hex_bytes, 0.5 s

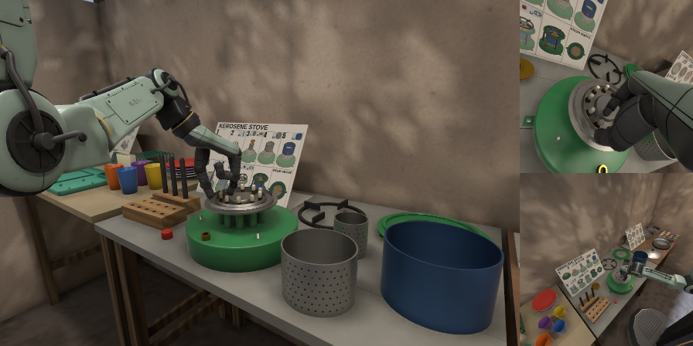R -101 210 671, 0 100 0, 92 0 38, 16, tips 19 30 149, 20 80 151, 8 51 81, -13 49 74. Base. Camera 357, -1 25 97, 100 3 0

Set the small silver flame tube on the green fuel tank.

60799B68380080080099F8017218018008DA7F680180383D8017FF823800800800
